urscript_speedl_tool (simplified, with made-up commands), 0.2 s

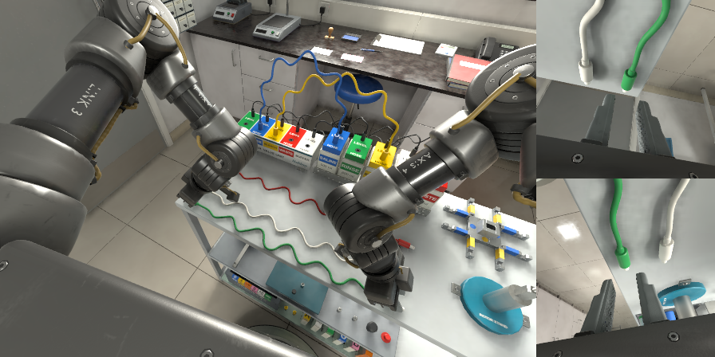R 277 558 121, 51 82 -26, 46 0 89, 26. L -221 557 394, -50 82 28, -49 0 -87, 26. Base. Camera 611, 0 78 63, 100 0 0

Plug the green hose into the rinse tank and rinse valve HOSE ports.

right: speedl(in_tool([0.056, 0.005, 0.083, 0.00, 0.00, 0.00]), a=5)
right: rq_move(194)
left: speedl(in_tool([0.061, 0.001, 0.079, -0.01, 0.00, -0.02]), a=5)
left: rq_move(194)
set_base([0.000, 0.000, 0.00])
